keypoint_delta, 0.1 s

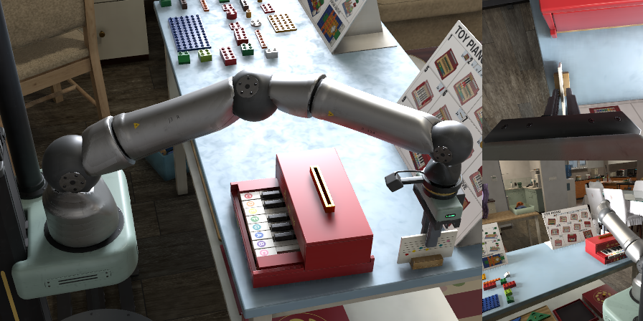R 345 993 1000, 0 100 1, -18 -1 98, 13. Base. Camera 1059, -1 63 78, 100 1 0

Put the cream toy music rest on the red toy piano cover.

R500500500498499513502500487 B500500500
